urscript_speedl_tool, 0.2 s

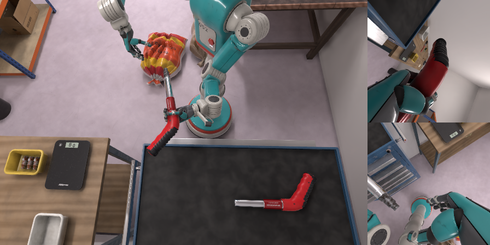R -169 573 464, 80 58 -14, -60 78 -20, 54, tips 10 -1 82, 13 62 84, 3 63 83, -8 63 80, -18 64 70. L -84 572 228, -64 -76 -12, 70 -64 30, 0, tips 9 -26 79, 14 -40 80, 4 -33 77, -8 -36 79, -19 -39 71. Camera 1685, -6 94 33, 100 6 0

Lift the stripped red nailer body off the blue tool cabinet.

speedl(in_tool([0.000, 0.000, 0.000, 0.00, 0.00, 0.00]), a=5) # right
rq_move(40) # right
set_thumb([0.000, 0.000, 0.000]) # right
set_index([0.000, 0.000, 0.000]) # right
set_middle([0.000, 0.000, 0.000]) # right
set_ring([0.000, 0.000, 0.000]) # right
set_little([0.000, 0.000, 0.000]) # right
speedl(in_tool([0.006, 0.001, 0.003, 0.01, 0.17, -0.03]), a=5) # left
rq_move(255) # left
set_thumb([0.000, 0.000, 0.000]) # left
set_index([0.000, 0.005, -0.002]) # left
set_middle([0.000, 0.000, 0.000]) # left
set_ring([0.000, -0.007, 0.000]) # left
set_little([0.000, 0.006, -0.001]) # left
